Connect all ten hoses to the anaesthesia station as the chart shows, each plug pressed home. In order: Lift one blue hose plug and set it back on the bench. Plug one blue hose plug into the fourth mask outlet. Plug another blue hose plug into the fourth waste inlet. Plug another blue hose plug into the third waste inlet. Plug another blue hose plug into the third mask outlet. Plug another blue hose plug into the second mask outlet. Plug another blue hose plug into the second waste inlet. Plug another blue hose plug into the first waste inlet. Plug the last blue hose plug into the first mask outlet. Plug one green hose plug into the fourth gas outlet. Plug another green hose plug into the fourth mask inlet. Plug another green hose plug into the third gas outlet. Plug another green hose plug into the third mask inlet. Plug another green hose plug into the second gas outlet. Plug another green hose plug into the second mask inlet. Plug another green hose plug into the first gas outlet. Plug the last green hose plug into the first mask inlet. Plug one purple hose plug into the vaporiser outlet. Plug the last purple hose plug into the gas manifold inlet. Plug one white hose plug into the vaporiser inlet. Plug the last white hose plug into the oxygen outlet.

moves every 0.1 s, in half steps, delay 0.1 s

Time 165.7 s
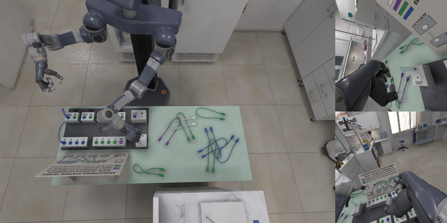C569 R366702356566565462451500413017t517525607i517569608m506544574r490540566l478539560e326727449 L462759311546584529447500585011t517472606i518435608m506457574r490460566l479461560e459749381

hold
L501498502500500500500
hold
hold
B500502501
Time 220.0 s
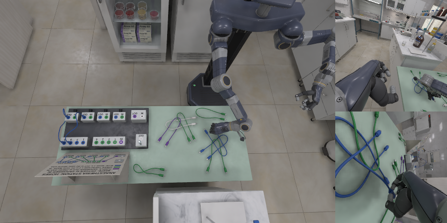C569 R588796333473584548413500450003t518534606i519559608m507545563r490542556l478541551e582723380 L690725348426564479472500596017t517475607i517431608m506456574r490460566l478461559e761700453

R474418495483476489500 L435540492498494500500e492482446
R472426494483474487500t500504497i501492495r500501499 L435542492498494500500e494510438
R476432495484472485500t500506497i501491495 L436542489500494502500e493530430
R478434495484472485500t501508496i502489494 L436542488500494500500e492550426
R476436495484474483500t501510494i503487492 L436540488498494500500e483568422
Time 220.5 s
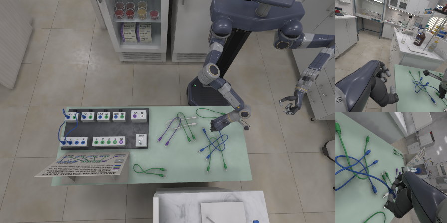C569 R582775330474593527428500431003t518534606i518559608m507545563r490543556l478541551e559704382 L672737345427564475467499594017t517475607i517431608m506456574r490460566l478461559e759698438

R474436493486474483500t500509495i502489493 L436540488498494500500e479574425
R474436493488472482500t500507496i502490494l500501500 L436542489500494500500e470574429
R476438493487472480500t500504498i502493496m500500499 L438542489500494500500e465570434
R476436493487474480500e432488552 L438542487498494500500e459562435
R476436495489474480500i501492495e432518552 L436544488498494500500e452558439
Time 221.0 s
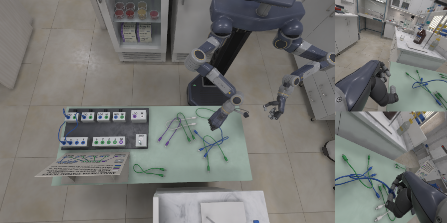C569 R576758327486599509448500414003t518534606i519559608m507545562r490543556l478542551e539691395 L655749341428563471462500593017t517475607i517431608m506456574r490460566l478461559e752717419

R476436493491472479500i501493496e435536549 L436542489500494500500e446554442
R474438491491472479500i501492495m500500501e445538547 L436542489500494500500e444552449
R476438493491474479500i501494497e454542541 L438542489500494500500e441548454
R476436493493474477500e465536534 L438542489498494500500e440544458
R478440493495474479500 L438542489498494500500e436540461
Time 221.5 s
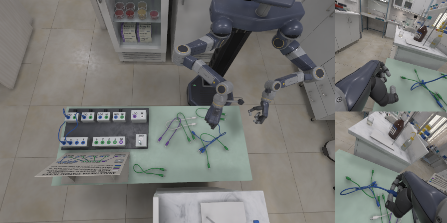C569 R570741324504600499472500404003t518534606i519558607m507545563r490543556l478542551e523699408 L637762337429563467458500591017t517475607i517431608m506456574r490460566l478461559e737732404

R480446494496476480500 L438542489500494500500e435536465
R482448494498476480500t500505497 L438542489500494500500e434534470
R480446494498474480500t500507496i501492495 L438542489498494500500e433532474
R485450495499480484500t501508495i502490494 L438542489498494502500e432528478
R494460499t501510494i503489493 L440542489500494502500e430524481
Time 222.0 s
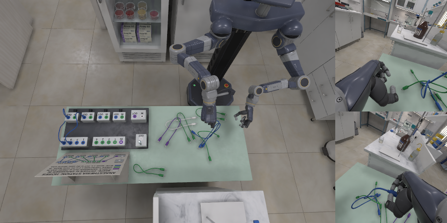C569 R564726322524597499496500400002t518534605i518558607m507545563r490543556l478542551e518703414 L619774334431562463453500588017t517475607i517431608m506456574r490460566l478461559e719742395

R503470503t501511494i503487492 L440542489500494500500e429524485
R505476503t501513493i501486491 L440542489498496500500e428520487
R502490502 L440540487498496500500e428514489
R502510502t503516492i503483491 L441542484498496500500e428512491
R501522504 L453536484e439508495
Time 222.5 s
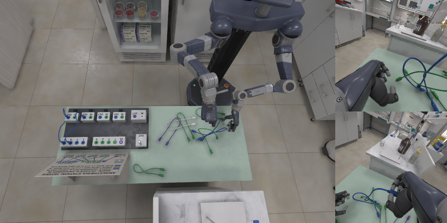C569 R564720322525597499497500400002t517535605i519557607m507545563r490543556l478542551e519701413 L602786329433562460449500586017t517475607i517431608m506456574r490460566l478461559e699748391

R501526504 L468526485500498502500
R503518503 L484514491
L496504499
hold
R502498502
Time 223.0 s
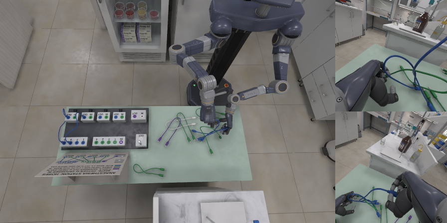C569 R564725322525597499497500400002t517534606i519557608m507545563r490543556l478542551e518704414 L595792327433562459448500585017t517475607i517431608m506456574r490460566l478461559e689749391

hold
hold
L502498502
R505498503 L506498501
hold
hold
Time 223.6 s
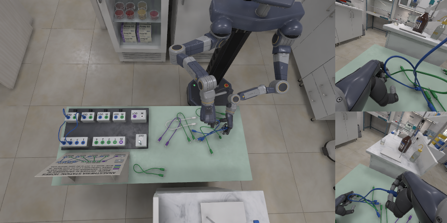C569 R564725322525597499497500400002t517534606i519557608m507545563r490543556l478542551e518704414 L596792326433562459448500585017t517475607i517431608m506456574r490460566l478461559e690749391

hold
L512502481501500494500
L522506460504500489500
L528508451503502487500e495476487
L530510448503502485500e493474485
